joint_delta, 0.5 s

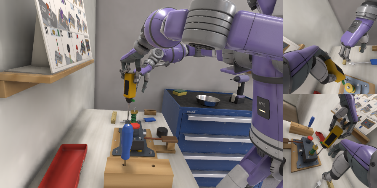R joints 96 96 -84 112 120 -37 -46, 429 -342 195, 16 14 -98, 71 67 21, 59, tips 15 10 124, 24 84 126, 6 85 125, -10 40 67. L joints 121 -8 -92 75 75 -60 40, 483 -245 263, 0 1 -100, -66 75 1, 35, tips 15 -21 124, 24 -71 125, 7 -71 125, -10 -43 56. Torso joints 454. Base. Camera 552 501 403, -16 -95 -26, -99 14 9

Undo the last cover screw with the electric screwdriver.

R500501500501500500500501t500500500i500500500m500500500r500500499 L520498525489524472481485t505456481i497523493m499522491r500500500
